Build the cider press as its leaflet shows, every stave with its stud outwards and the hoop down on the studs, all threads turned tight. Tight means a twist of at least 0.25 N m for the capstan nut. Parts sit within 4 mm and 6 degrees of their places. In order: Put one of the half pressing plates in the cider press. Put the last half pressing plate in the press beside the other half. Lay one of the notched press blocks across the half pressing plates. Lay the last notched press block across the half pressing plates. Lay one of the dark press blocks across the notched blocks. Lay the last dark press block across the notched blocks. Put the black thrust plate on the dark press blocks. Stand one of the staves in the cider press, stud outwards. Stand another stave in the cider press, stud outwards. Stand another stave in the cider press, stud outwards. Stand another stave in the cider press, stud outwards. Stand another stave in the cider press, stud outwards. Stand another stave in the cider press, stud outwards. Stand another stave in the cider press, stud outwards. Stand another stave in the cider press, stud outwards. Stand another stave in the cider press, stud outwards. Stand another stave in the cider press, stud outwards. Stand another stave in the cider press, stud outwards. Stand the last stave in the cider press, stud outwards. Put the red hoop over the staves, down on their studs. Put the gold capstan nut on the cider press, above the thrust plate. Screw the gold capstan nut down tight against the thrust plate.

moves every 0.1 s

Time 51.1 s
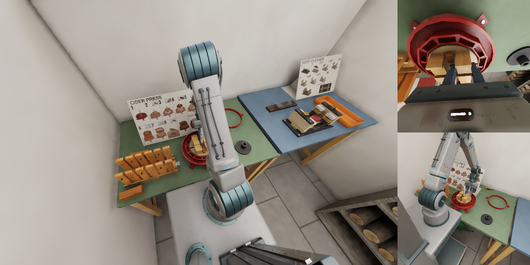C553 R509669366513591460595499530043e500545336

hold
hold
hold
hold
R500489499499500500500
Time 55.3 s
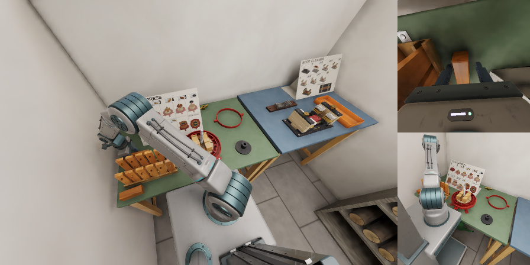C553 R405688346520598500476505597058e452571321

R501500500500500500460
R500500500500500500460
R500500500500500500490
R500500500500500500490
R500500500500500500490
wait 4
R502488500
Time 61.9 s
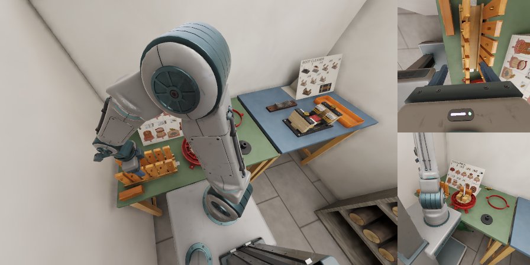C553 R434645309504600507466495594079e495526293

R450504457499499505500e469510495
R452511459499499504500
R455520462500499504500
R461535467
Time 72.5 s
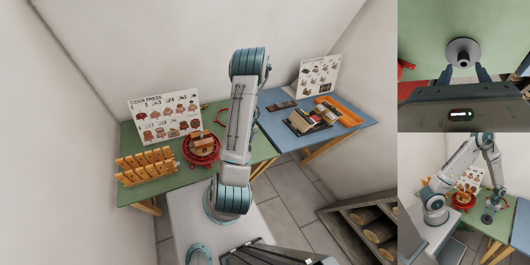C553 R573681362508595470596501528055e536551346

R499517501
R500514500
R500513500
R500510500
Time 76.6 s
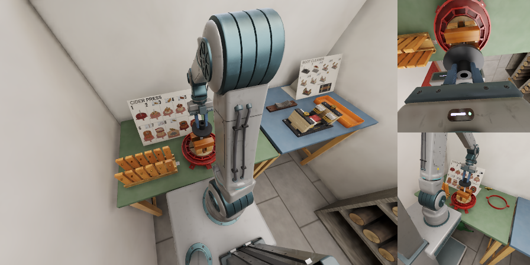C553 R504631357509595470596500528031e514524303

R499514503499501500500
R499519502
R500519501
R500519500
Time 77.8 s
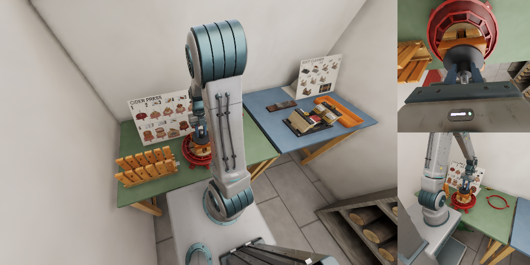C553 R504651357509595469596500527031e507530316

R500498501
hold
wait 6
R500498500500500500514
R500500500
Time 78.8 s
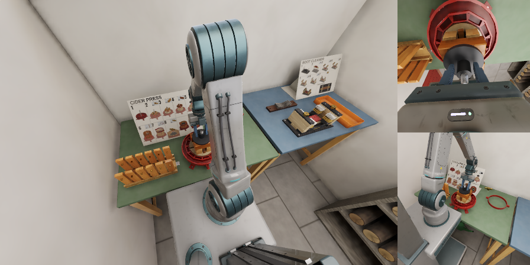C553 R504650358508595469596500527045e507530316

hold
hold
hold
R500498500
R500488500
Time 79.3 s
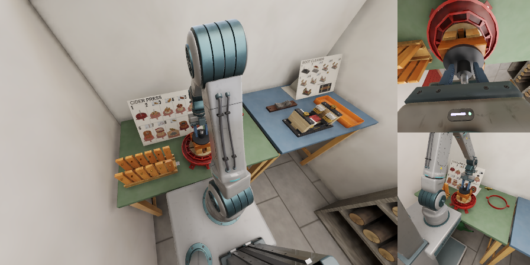C553 R504651358508595469596500527045e507530316

R501474499
R502458499
R504450499
R512459499502500501500
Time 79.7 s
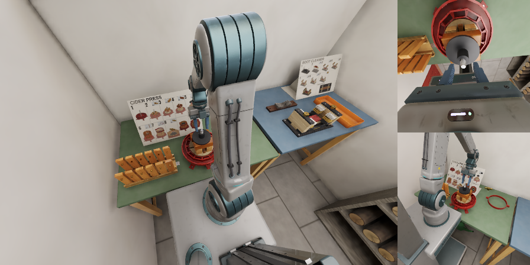C553 R504638358508595470596500527045e512526307

R522476498505499501460
R534495496508499502460
R541509494512499504472
R537524494514499504500
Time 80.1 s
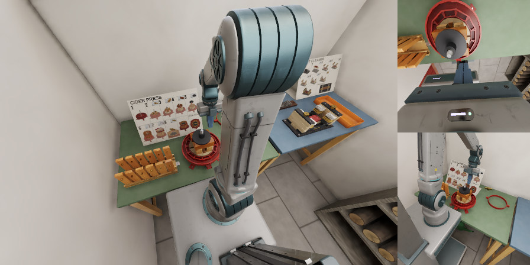C553 R516632356505598480596500529000e519522296

R527535496514499504500
R513543499512499503500
R505544501509499503500
R501538501506500502500
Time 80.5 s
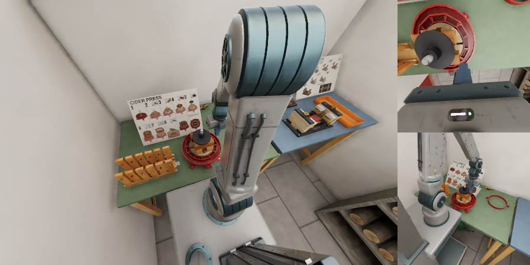C553 R523648355500600497595501530000e520523298

R501530501
R500522500501500500500
R500516500
R500508500
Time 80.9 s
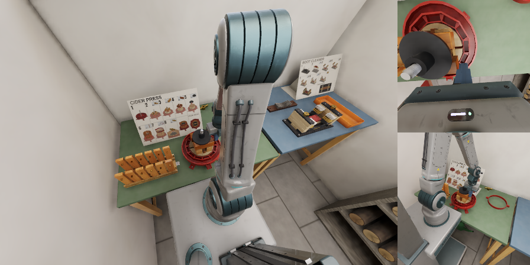C553 R524657355500600499595501530000e518525307

hold
hold
R498500499
R496500499
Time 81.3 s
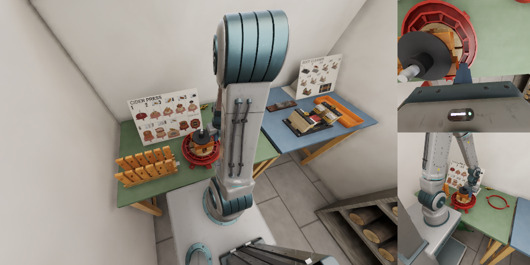C553 R524658355500600499595501530000e518525308

R495500499
R496500499
R497500499
R497500499
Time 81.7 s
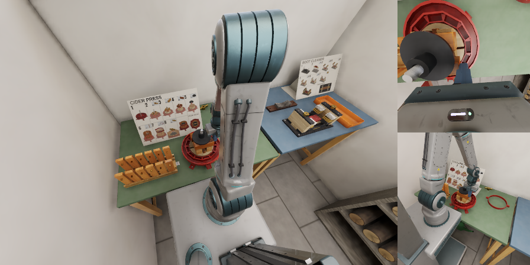C553 R522658355500600499595500530000e517525307

hold
hold
hold
R498500499
hold
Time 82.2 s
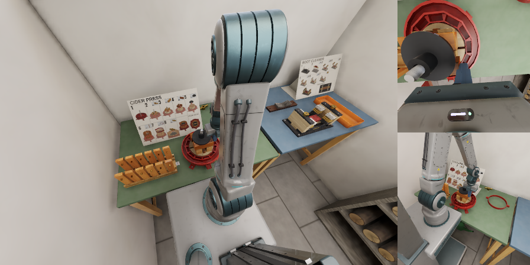C553 R521658354500600499595500530000e517525307

hold
hold
R501499500
R503497501
R503497501
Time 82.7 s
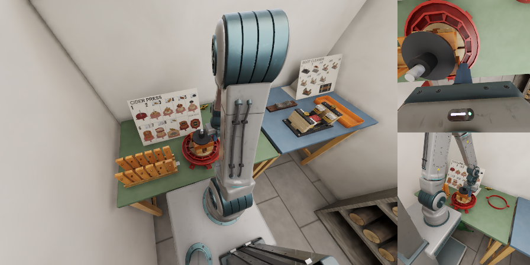C553 R522658354500600499595500530000e518525307

hold
hold
hold
R501490500
R501479500
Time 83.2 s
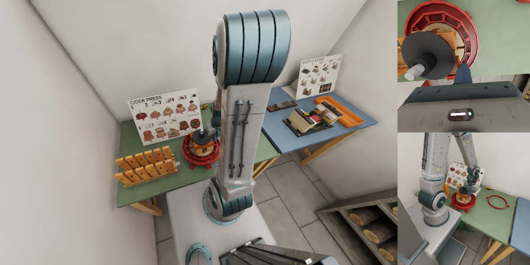C553 R522657354500600499595501530000e518525305

R500466500
R500459499
R500462499
R500471499
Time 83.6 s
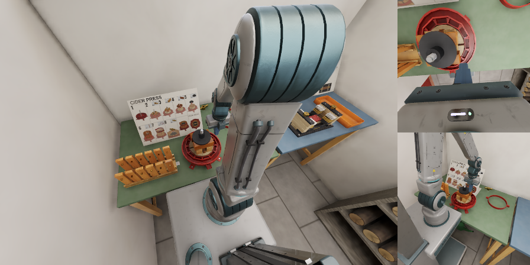C553 R523642355500600500595500530000e522521292

R500484500
hold
hold
hold
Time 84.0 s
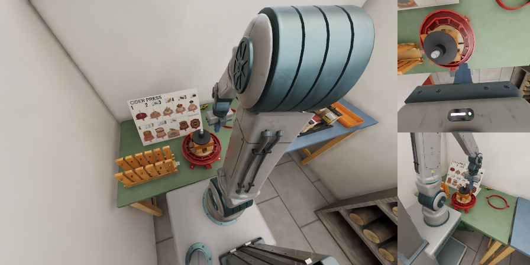C553 R523638355500600499595500530000e523521288

hold
B500500501
B497500509
B493500524
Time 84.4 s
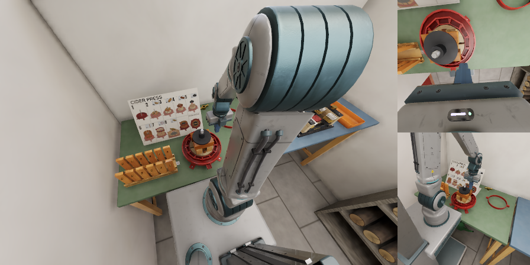C553 R523638354500600499595500530000e523521288

R499500499 B488500543
B484499559
R499500500 B481499569
B479499573
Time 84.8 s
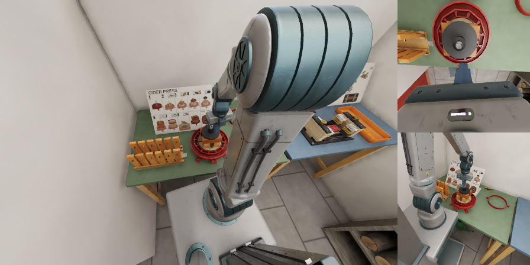C553 R522638355500600499595500530000e524521290

B479499571
B481499566
B485499555
B489499539
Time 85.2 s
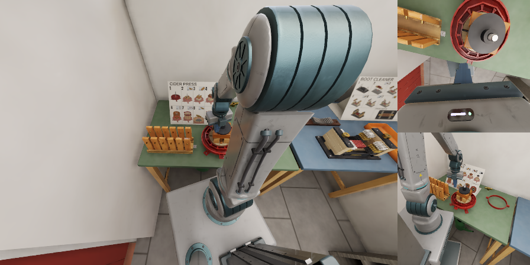C553 R522638355500600499595500530000e524521289

B494500520
B493500499
R501500501 B482500478
B466501459
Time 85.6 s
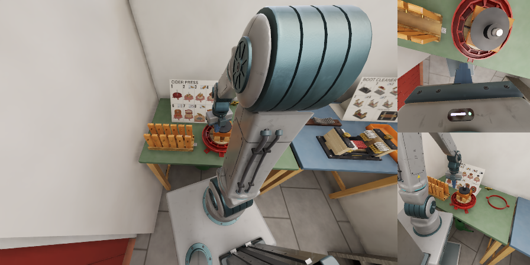C553 R523638354500600499595500530000e523521289

R503498497 B454502446
B452502443
R500500500 B459502453
B474501471
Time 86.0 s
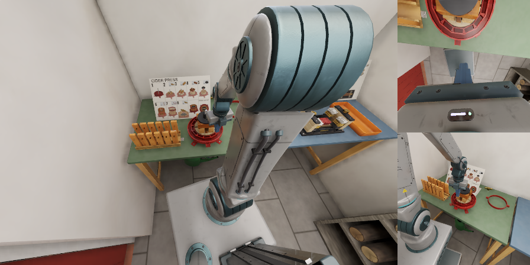C553 R523637355500600500595500530000e522521290

hold
R498501502
hold
hold
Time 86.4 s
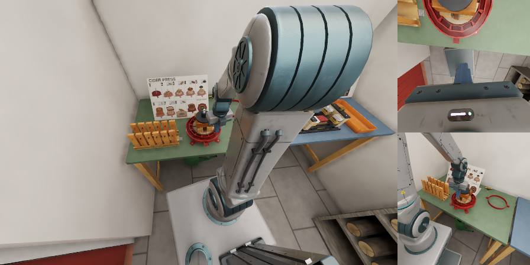C553 R522638355500600499595500530000e523521288

hold
hold
R488503503500504500532
R476505506500509500500
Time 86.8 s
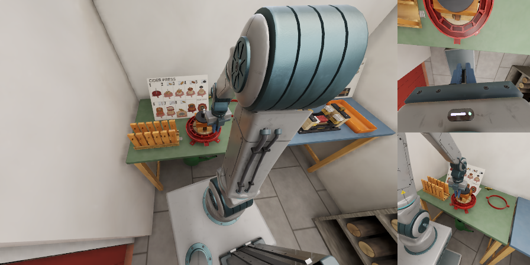C553 R519638355500600499596500526025e523521289

R464508509500520500500
R459509511500531500500
R457510511500538500500
R457510511500540500500
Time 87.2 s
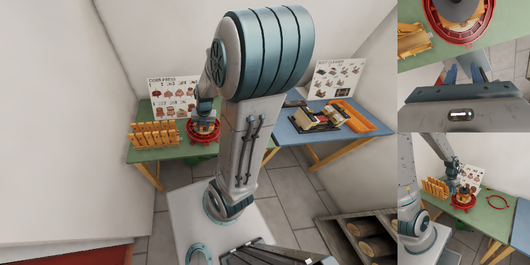C553 R503642360501600499599499483032e517522296

R457509510500541501500
R458509510501541501500
R458509510501540500500
R458509511500540500500
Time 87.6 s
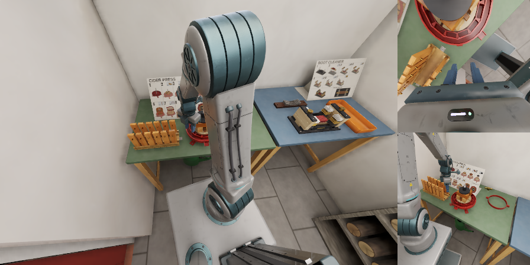C553 R488645363501600500579499438032e508525303

R457509510500540501500
R458509510500540501500
R457509510500539501500
R458510510500535500500
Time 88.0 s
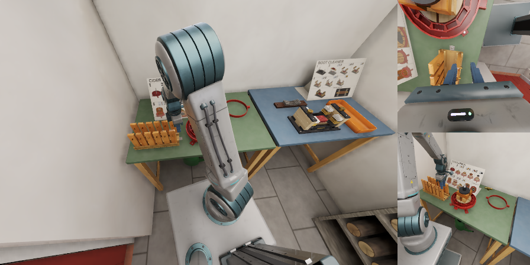C553 R469650368500600499527499404032e496530309

R465508509500524500500
R474506506500512501500
R487503503500504501500
hold
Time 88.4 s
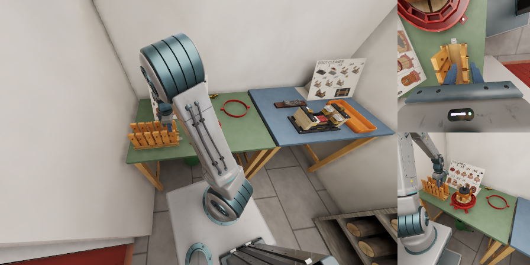C553 R460652370500600499511499401032e488534311

hold
R500500500
R500501500
R501507500501500500500
R503514500
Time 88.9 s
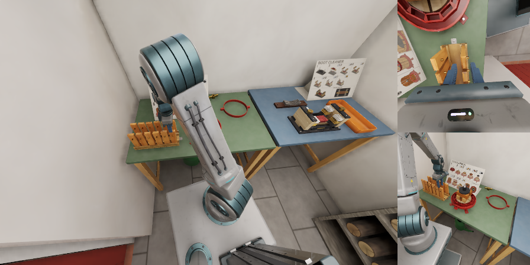C553 R460654370500600499511499401032e488535312

R502517500
R501516500
R500514500
R501512500
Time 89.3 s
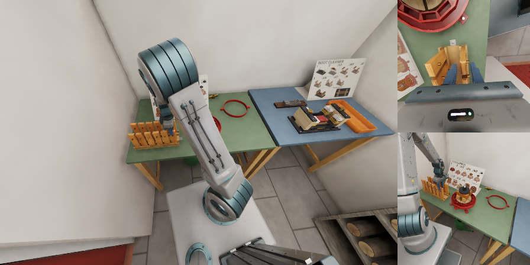C553 R460660370500600499511499401032e485537315

R500509501
R500507500
R500504500
hold
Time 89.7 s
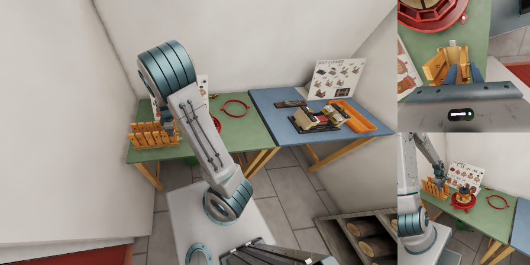C553 R461663370500600499511499401032e484538316

hold
R500500500500500500468
hold
hold
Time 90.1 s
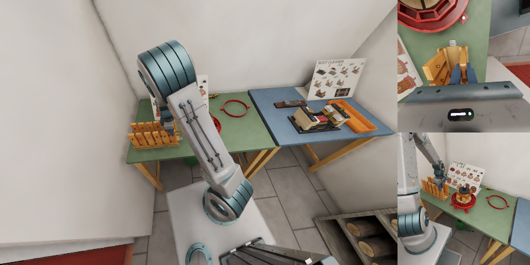C553 R461663370500600499511499401013e484538316

hold
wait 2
R500486500
R502473500500499500500
R512461499500494500500
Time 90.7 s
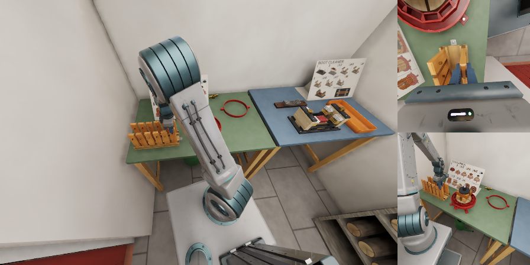C553 R461656370500600500512500401013e486536314

R525460497500486500500
R542464496500475500500
R556473494500465500500
R564481494500460500500
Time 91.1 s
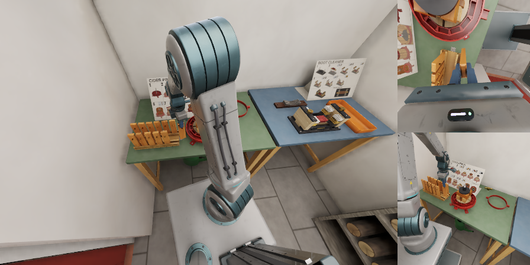C553 R479642368499600500549500413013e501528306

R566487494500459499500
R567491494500459499500
R567493496499458499500
R567494500499458499500
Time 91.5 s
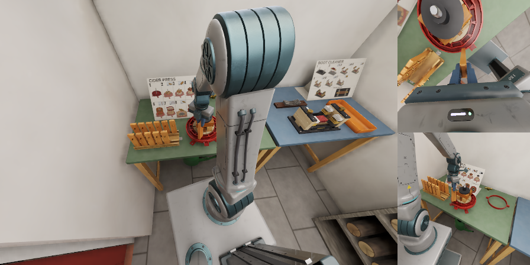C553 R506639366499600499589500454013e515523300

R566494506500458499500
R560493516500461499500
R550493528500466499500
R531496543500477499500
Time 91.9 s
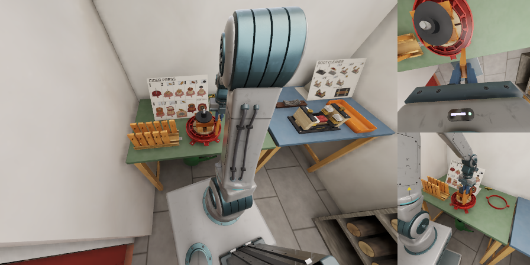C553 R528636374500600499600501504013e520524303

R514498553500487499500
R502503556
R498509553500498500500
R497516537
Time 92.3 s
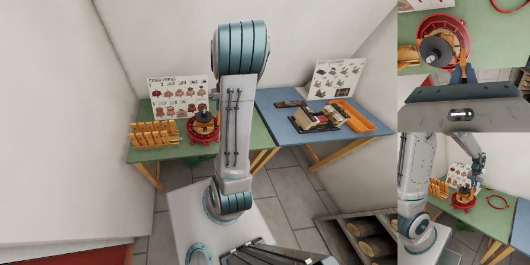C553 R530638396500600498599500511013e519531321

R498518519
R499512506
hold
hold
hold
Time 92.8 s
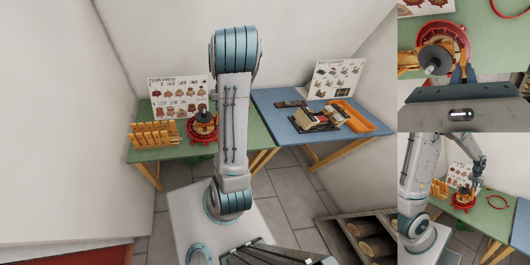C553 R530642398500600499599500511013e518534327

R499506499
R498514498e495504505
R498519499
R499518500
